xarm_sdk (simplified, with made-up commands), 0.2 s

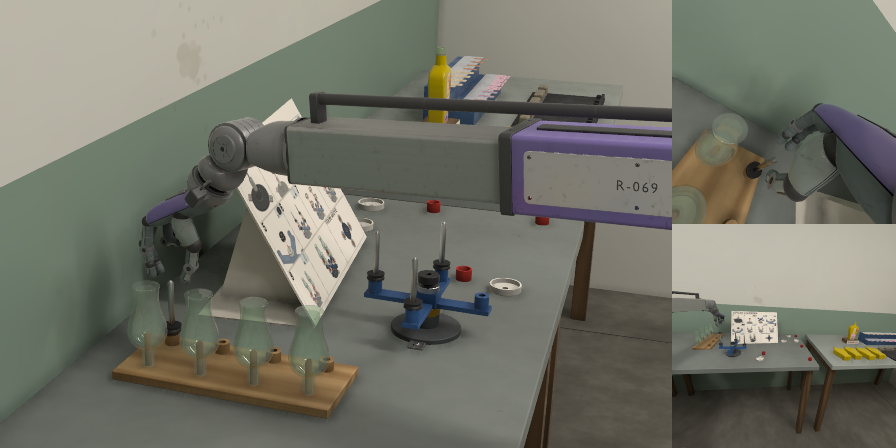R 894 -189 129, 0 0 -100, 99 -17 0, 37, tips 15 22 122, 24 73 123, 6 73 123, -8 31 78, -18 32 70. Base. Camera 240 1141 720, 27 -90 -33, -95 -30 2
arm.set_servo_cartesian([894.0, -189.3, 129.2, 180.0, 0.0, 80.2])
arm.set_gripper_position(334)
arm.move_thumb(14.9, 21.6, 122.2)
arm.move_index(23.5, 73.3, 123.1)
arm.move_middle(5.7, 73.2, 122.9)
arm.move_ring(-8.5, 31.4, 78.3)
arm.move_little(-18.4, 32.0, 70.3)
base.move(0.0, 0.0, 0.0)

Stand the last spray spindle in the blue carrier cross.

arm.set_servo_cartesian([895.1, -189.1, 85.8, 180.0, 0.0, 80.2])
arm.set_gripper_position(336)
arm.move_thumb(14.7, 21.7, 122.2)
arm.move_ring(-8.8, 31.5, 77.5)
arm.move_little(-18.1, 32.2, 70.7)
